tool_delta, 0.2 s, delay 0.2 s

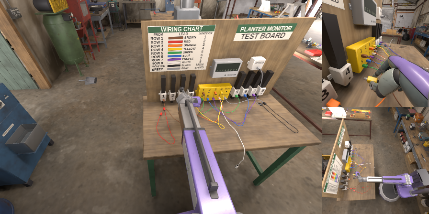R 252 721 848, 3 80 60, 99 -9 8, 0, tips 15 36 121, 16 60 122, 7 32 70, -8 29 64, -17 31 56. Base. Camera 1692, 0 67 74, 100 0 0

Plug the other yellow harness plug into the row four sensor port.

R525502561497500503500t507532482i506468485m500500501r499500499l501500501 B500500500
